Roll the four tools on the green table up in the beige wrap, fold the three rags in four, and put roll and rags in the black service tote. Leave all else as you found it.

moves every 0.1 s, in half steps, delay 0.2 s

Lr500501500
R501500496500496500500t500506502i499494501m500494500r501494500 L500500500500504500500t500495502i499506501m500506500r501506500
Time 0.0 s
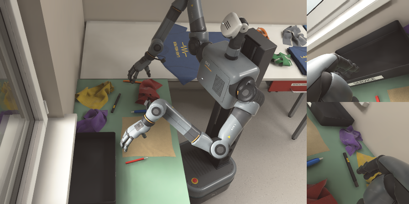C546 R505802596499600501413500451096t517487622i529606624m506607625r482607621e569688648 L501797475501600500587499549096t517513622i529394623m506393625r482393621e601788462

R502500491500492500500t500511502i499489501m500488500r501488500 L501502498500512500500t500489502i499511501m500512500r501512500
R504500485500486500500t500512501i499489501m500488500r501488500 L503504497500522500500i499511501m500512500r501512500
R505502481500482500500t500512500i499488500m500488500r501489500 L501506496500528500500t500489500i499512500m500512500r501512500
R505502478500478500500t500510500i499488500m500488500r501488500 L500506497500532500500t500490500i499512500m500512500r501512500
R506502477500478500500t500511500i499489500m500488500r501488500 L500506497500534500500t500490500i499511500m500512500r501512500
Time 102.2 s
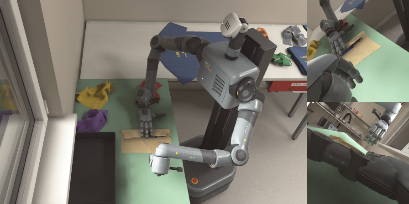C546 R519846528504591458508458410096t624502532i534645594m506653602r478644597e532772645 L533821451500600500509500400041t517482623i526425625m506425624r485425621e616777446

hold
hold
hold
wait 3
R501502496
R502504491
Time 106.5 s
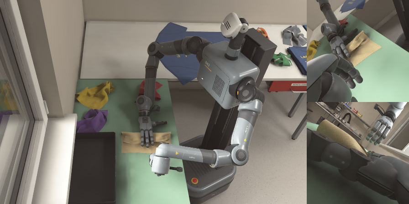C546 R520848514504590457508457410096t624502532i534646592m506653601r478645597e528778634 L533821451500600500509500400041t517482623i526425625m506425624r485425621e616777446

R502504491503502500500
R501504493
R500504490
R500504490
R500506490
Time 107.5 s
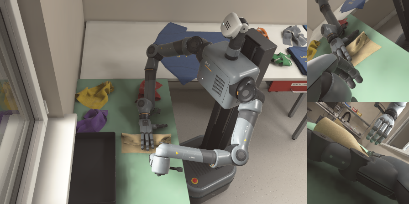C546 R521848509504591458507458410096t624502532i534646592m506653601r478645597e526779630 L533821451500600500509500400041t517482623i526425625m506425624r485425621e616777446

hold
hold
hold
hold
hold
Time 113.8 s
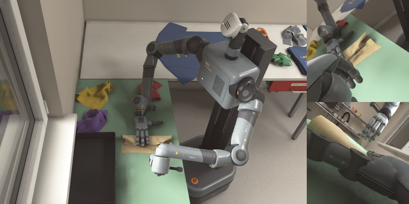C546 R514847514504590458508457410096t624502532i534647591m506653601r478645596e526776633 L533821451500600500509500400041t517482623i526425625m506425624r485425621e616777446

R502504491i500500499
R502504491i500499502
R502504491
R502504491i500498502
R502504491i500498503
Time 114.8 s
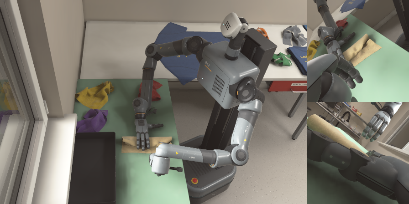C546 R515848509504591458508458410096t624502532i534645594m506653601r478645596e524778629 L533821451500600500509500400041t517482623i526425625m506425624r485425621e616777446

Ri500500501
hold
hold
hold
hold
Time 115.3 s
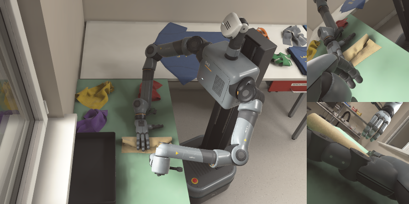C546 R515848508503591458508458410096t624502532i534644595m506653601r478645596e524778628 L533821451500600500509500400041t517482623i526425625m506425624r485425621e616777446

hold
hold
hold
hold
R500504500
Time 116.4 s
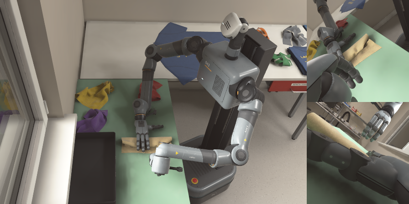C546 R515848507504591458508458410096t624502532i534644594m506653601r478645596e524778627 L533821451500600500509500400041t517482623i526425625m506425624r485425621e616777446

R501506493
R499504492
R499504492
R499504492
R501506493
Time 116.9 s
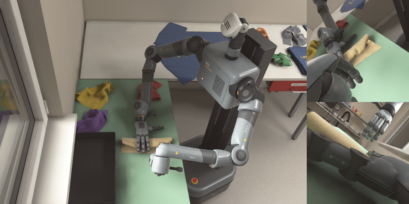C546 R515848505504591458508458410096t624502532i534644595m506653601r478645596e524778625 L533821451500600500509500400041t517482623i526425625m506425624r485425621e616777446

R501506493
hold
hold
R500504500
R500504503
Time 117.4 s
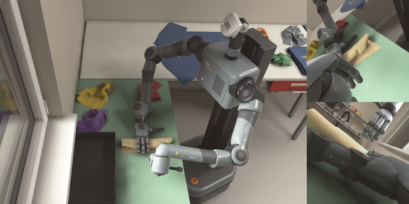C546 R515848503504591458508458410096t624502532i533644595m506653601r478645596e523779623 L533821451500600500509500400041t517482623i526425625m506425624r485425621e616777446

R501504506
R500502510
R500502510
R500504510
R500504510
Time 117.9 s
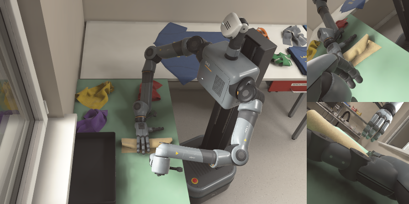C546 R515848503504591458508458410096t624502532i533644595m506653601r478645596e523779624 L533821451500600500509500400041t517482623i526425625m506425624r485425621e616777446

R498502512
R498502512
R497504510
R497502510
R498502512
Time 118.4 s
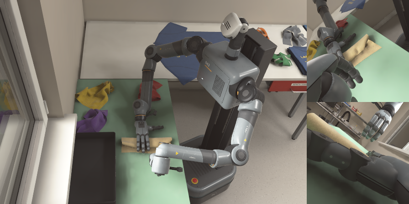C546 R515848506504591458508458410096t624502532i533644595m506653601r478645596e524778626 L533821451500600500509500400041t517482623i526425625m506425624r485425621e616777446

R500504510
R500502510500498500500
R500502510
R500502510
R500502510
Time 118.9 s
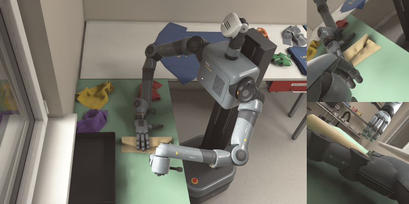C546 R514848508504591458508458410096t624502532i534644595m506653601r478645596e524777628 L533821451500600500509500400041t517482623i526425625m506425624r485425621e616777446

R498502512
R498502512
R500502510
R500502510
R500502510
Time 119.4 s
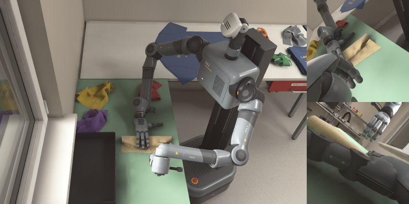C546 R514848511504591458508458410096t624502532i534644595m506653601r478645596e525777630 L533821451500600500509500400041t517482623i526425625m506425624r485425621e616777446

R498502512
R498502512
R500502510
R500502510
R500502510
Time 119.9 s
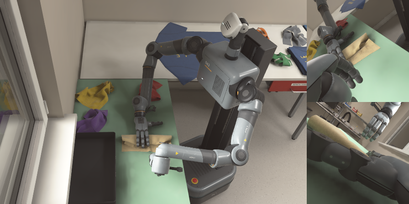C546 R514848513504591458508458410096t624502532i534644595m506653601r478645596e525776632 L533821451500600500509500400041t517482623i526425625m506425624r485425621e616777446

R500502510
R498502512
R497502510
R497502510
R500502510
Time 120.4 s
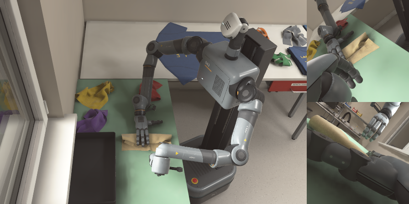C546 R514848516504591458508458410096t624502532i534644594m506653601r478645596e526776634 L533821451500600500509500400041t517482623i526425625m506425624r485425621e616777446

R500504510
R498502512
R498502512
hold
hold
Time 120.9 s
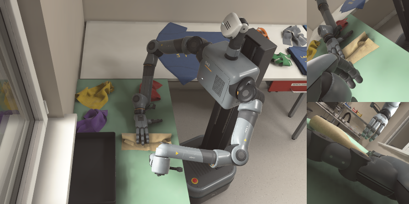C546 R514848518504591458508458410096t624502532i534644594m506653601r478645596e526775636 L533821451500600500509500400041t517482623i526425625m506425624r485425621e616777446

R500504503
hold
R499502504
R498502509
R500504510
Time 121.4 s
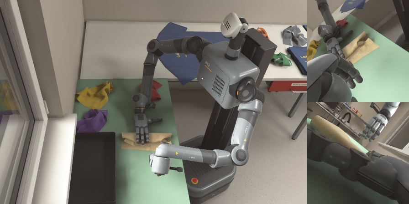C546 R513848519504591458508458410096t624502532i534644594m506653601r478645596e527775636 L533821451500600500509500400041t517482623i526425625m506425624r485425621e616777446

R500504510
R498502512i500497503
R498502512i499495506
R498504512i500497503
R498504512
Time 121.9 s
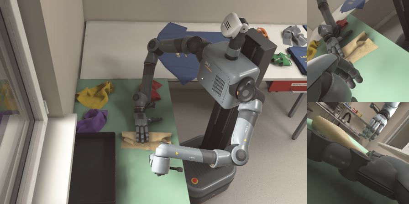C546 R513848521504591458508458410096t624502532i534644594m506653601r478645596e527774638 L533821451500600500509500400041t517482623i526425625m506425624r485425621e616777446

R498504512i500498503
R498502512i500497504
R498504512i500498503
R500504510i500498502
R500504510i500498503
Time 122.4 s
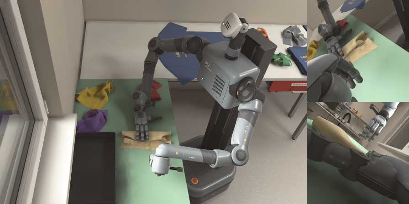C546 R513847523504591458509457410096t624502532i534644595m506653601r478645596e528773640 L533821451500600500509500400041t517482623i526425625m506425624r485425621e616777446

R498504512
R498502512i500498503
R498504512i500499502
R500504510i500499501
R498504512
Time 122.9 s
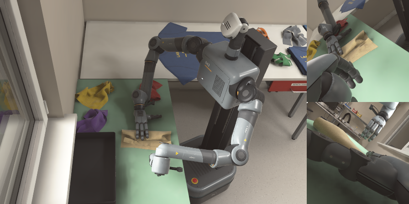C546 R513847525504590458509457410096t624502532i534646593m506653601r478645596e529773641 L533821451500600500509500400041t517482623i526425625m506425624r485425621e616777446

R498504512i500500501
R498504512i500502498
R498504512i500503495
R498502512i500499501
Ri500499501
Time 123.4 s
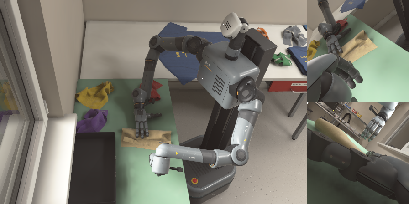C546 R513847528504590458509457410096t624502532i534646593m506653601r478645596e530772643 L533821451500600500509500400041t517482623i526425625m506425624r485425621e616777446

hold
R500504503
hold
hold
R500496503 L501500508
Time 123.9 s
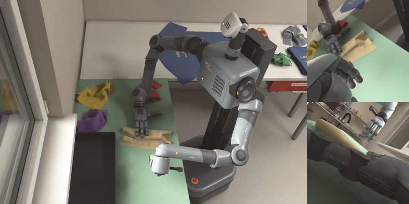C546 R512847529504590458509457410096t624502532i534646593m506653601r478645596e530771644 L533821451500600500509500400041t517482623i526425625m506425624r485425621e616777446

R500482503 L505498522
R498468499503502503500i500501499 L509496536
R497456495504502501500 L515496548
R493452486507500501500 L517496555
R484460482510498500500i500499500 L517498552
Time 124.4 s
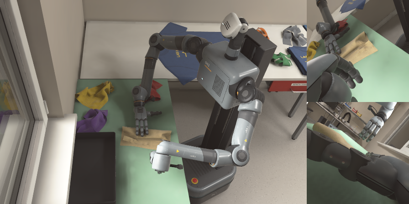C546 R512843530503591459508459409096t624502532i533644595m506653601r478645597e529768645 L534821455500600500509500400041t517482623i526425625m506425624r485425621e618778446

R487478487i500499501 L509500530
Ri500498502 L502500510
Ri500498502
L502500501500500500500
R497494495503500500500 L502500510
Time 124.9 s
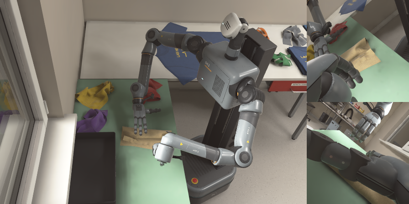C546 R510836527503593464508463407096t624502532i534645594m506653601r478645597e524759642 L537820465500600500509500400041t517482623i526425625m506425624r485425621e622781446

R490486490504500501500 L508500522
R486476483507500501500 L512500536
R481468479510500500500 L516498547
R479464475510500500500 L515498554
R479464475510500500500 L515500554
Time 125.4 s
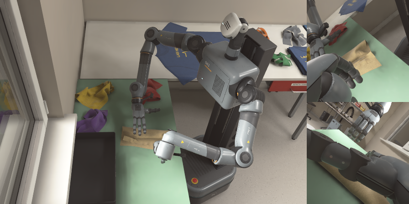C546 R508833525503594466509466406096t624502532i533643596m506653601r478645597e521755639 L538820470500600500509500400041t517482623i526425625m506425624r485425621e624782447

R477468474513500500500 L517500552
R477470471514502501500 L518500554
R475474464517504501500 L519504552
R475478458523506501500 L519506552
R471482456524508502500 L519510552
